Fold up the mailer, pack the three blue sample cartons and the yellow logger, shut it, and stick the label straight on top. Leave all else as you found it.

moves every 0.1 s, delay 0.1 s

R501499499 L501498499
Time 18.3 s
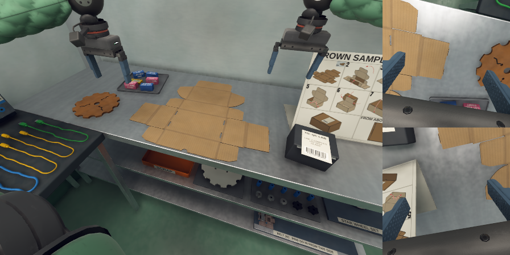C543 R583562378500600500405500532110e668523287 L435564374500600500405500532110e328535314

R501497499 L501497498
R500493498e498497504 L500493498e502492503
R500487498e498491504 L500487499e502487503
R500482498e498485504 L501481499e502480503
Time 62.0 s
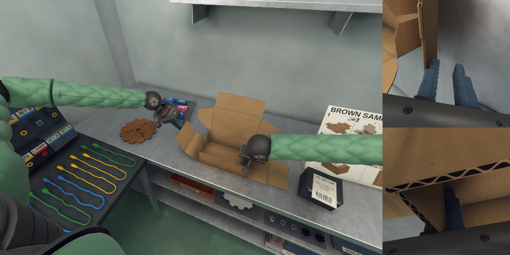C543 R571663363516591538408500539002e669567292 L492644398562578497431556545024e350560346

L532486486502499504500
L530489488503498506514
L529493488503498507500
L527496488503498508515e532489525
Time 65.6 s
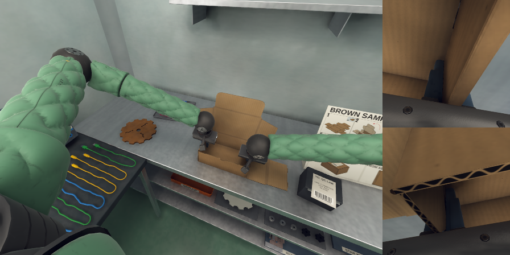C543 R571663364516591538408500539002e668567293 L520664387510597524408500539010e401555379

L500517500
hold
hold
hold
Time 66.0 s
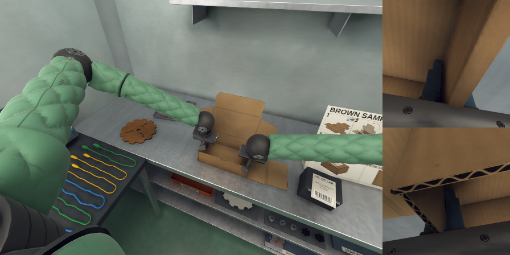C543 R571663364516591538408500539002e668567293 L520665387509597521408500539014e402555379

hold
R500503499501500500526
hold
hold
hold
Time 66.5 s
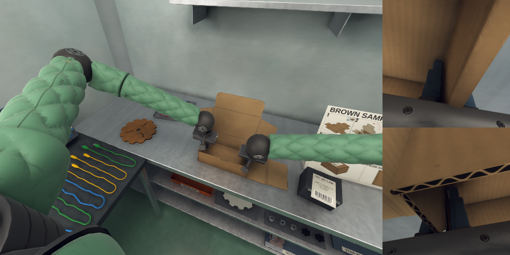C543 R571663364516591538408500539021e668567293 L520665387509597521408501539014e402555379

R500503499
hold
R500498497
R499491495501500500500
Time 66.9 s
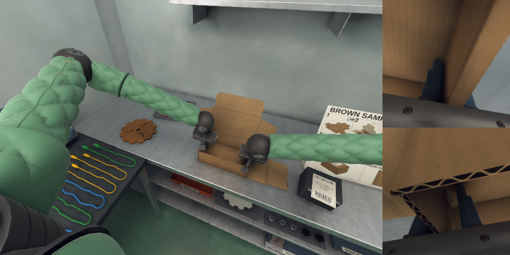C543 R571663364515591537408499539028e668567293 L520665387509597521408501539014e402555379

R496478491500499500500 L500511502
R494462487498499501500e504477497 L501504501
R495463487497500501500 L502498500504500499508
R497479492 L502494500
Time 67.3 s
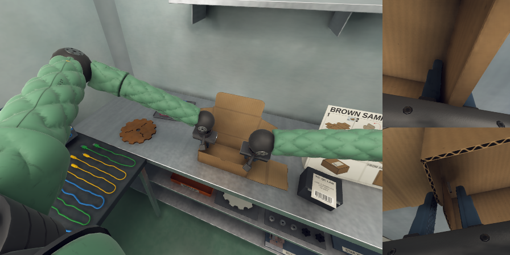C543 R569653360514592536408499538028e669562291 L519664386510597522408500539014e401555378

R499493496 L501493499
hold
hold
hold
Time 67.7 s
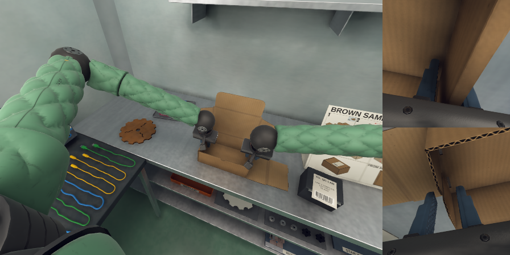C543 R568650358514593535408500538028e669558290 L520662386510597524408500539022e400554377

hold
hold
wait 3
L499500499
hold
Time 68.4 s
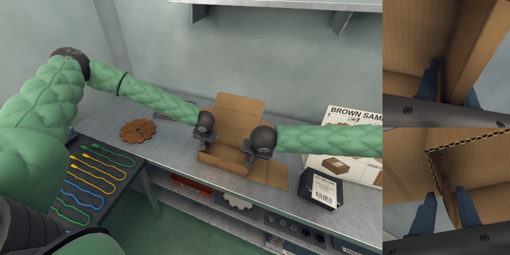C543 R568650358514593535408500538028e669559290 L520662386510596524408500539022e400554377

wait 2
L500499500500499500478
L501498501
hold
L500498500
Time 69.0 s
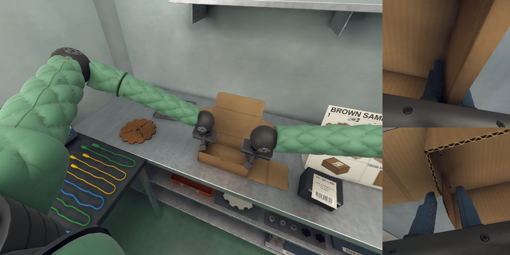C543 R568650358514593535408500538028e669559290 L519662386510597524407500538009e400555377

R502496501500500502500 L497499501e504498501
R505491503499499504494e502500498 L494499504e500498500
R509487506498498506500 L490499508
R512485507498497508491 L488499510
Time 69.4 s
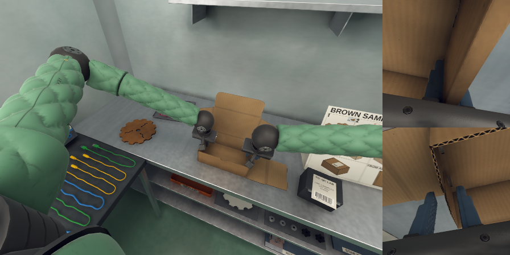C543 R569649359512593534408498538027e671558288 L518663387510596524407500538009e400553377

R516482508499497510500 L487498512
R518484506499497511496 L487499512
R520488505500497511500 L486499511
R521493504501497511496e516501470 L486499511
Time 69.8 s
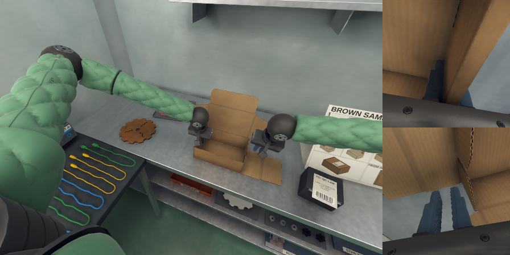C543 R575642362498595532407486534014e678555277 L513662392510597524407500538009e394553375

R522499502503496511500 L486498512
R522503500504496511490 L487498512
R523507499504497511500 L487499512e496500498
R522507499505497511500 L486499512e496497498
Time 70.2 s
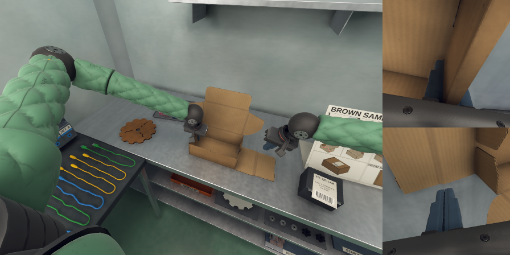C543 R584641363481592534409471529000e685557262 L508662397510597524408500538009e389553373

R518507500505497510500 L486498511e496498498
R515507501504498509500 L486499511e494502497
R512504501503498507500 L488499510
R508503500502498505500 L491499507
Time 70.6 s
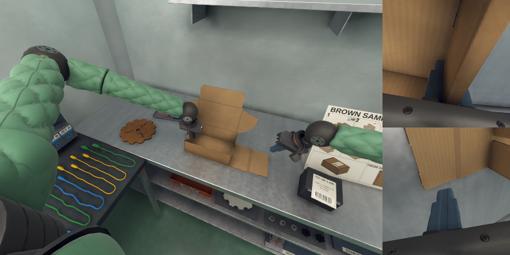C543 R592645364467586539413456523000e689561250 L502662403510596524407500538009e385551371

L495498504
hold
R499499499
hold
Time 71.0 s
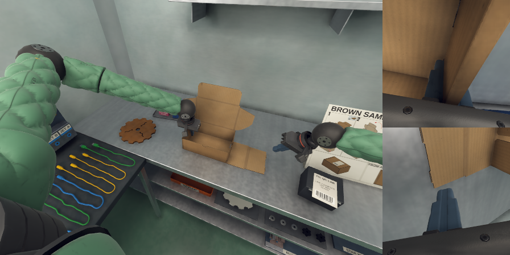C543 R595645364462584540415452521000e690562247 L500661405510597524407500538009e383550370

hold
hold
R498499499
R497499499 L499498499
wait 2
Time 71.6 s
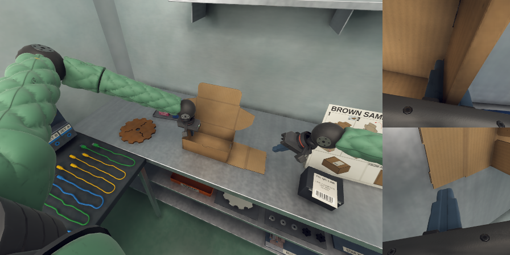C543 R594645364462584540415452521000e690562247 L500661405510597524407500538009e383550370

hold
L501498500
R500500499 L502498501499501500500
R504509497 L501499501499501499500
R508520496500501500500 L500499500499500497500
R506528496 L499499500498500495500
